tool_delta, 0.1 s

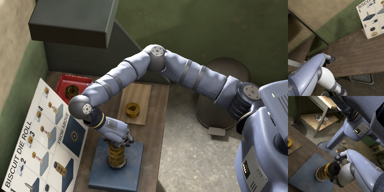R -47 1349 865, 0 100 0, 100 0 -8, 38, tips 14 18 124, 24 72 125, 7 71 125, -10 43 56, -22 42 51. L 77 1248 389, 0 100 0, 97 0 24, 96, tips 15 12 123, 21 -106 124, 4 -106 125, -13 -107 122, -28 -104 102. Base. Camera 1520, 3 79 62, 100 -3 0

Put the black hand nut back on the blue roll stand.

R501499500500500513485t504533490i498482495m499483494r500499500l500500500 L500500500 B500500500
